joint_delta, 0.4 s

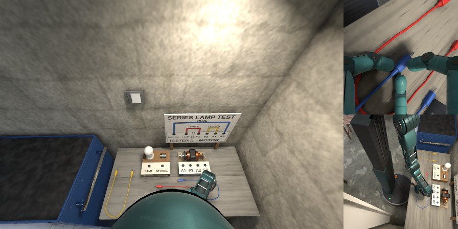R joints 37 11 51 -10 -98 -78, 266 -74 10, -2 62 -79, 86 41 30, 23, tips 0 -20 136, 17 10 137, -17 10 137. Torso joints 841. Base. Camera 109 0 955, 67 1 -74, 1 -100 0

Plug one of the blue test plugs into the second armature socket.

R498511471501520506486t500505500i493496500m507496500
